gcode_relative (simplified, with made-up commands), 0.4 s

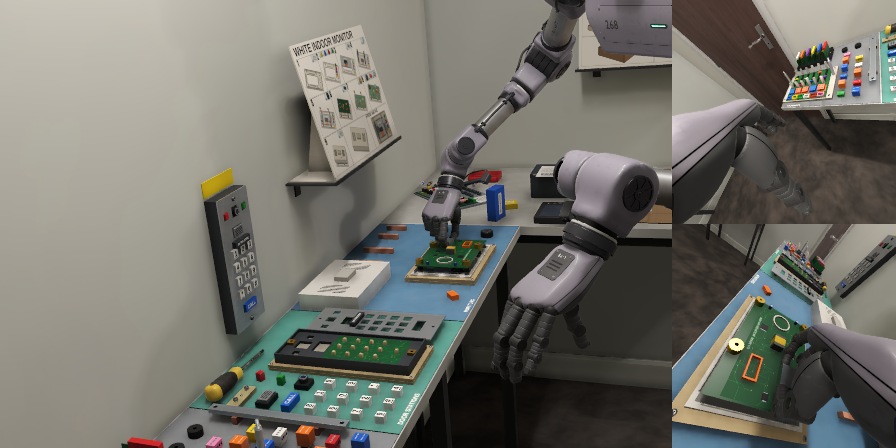R 252 -461 31, 0 0 -100, 83 55 0, 14, tips 15 26 108, 22 64 110, 5 45 63, -12 43 55, -28 40 51. L 593 425 223, 0 0 -100, -100 0 0, 96, tips 15 12 123, 26 -105 124, 5 -106 125, -16 -106 122, -40 -102 103. Base. Camera 1113 1197 706, -31 -90 -30, -93 36 -11

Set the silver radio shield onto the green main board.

T1 G91 G1 X0.0 Y0.0 Z0.0 A0.0 B0.0 C-0.3 S15.6
T1 M100 (thumb) -1.2 -7.2 1.7
T1 M100 (index) 0.0 8.9 3.8
